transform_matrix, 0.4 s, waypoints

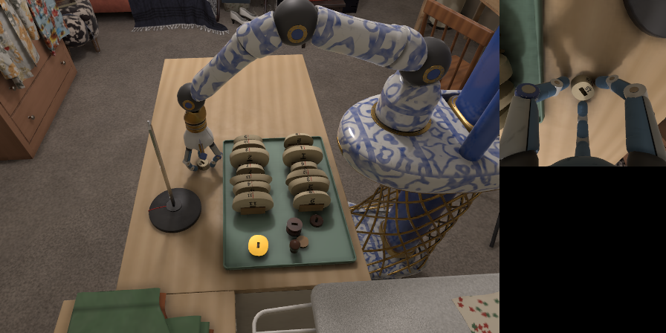R 629 -38 20, -1 1 -100, 95 -32 -1, 47, tips 0 -31 146, 27 15 146, -27 15 146. Base. Camera 524 681 803, -4 -66 -75, -100 7 0
matrix: 0.320 0.947 -0.005 0.629 0.947 -0.320 0.007 -0.038 0.005 -0.007 -1.000 0.020; gripper: 0.047; thumb: 0.000 -0.031 0.146; index: 0.027 0.015 0.146; middle: -0.027 0.015 0.146
base: 0.000 0.000 0.000

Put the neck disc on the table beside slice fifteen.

matrix: 0.272 0.962 -0.006 0.573 0.962 -0.272 -0.001 0.012 -0.003 -0.005 -1.000 0.113; thumb: 0.000 -0.032 0.146
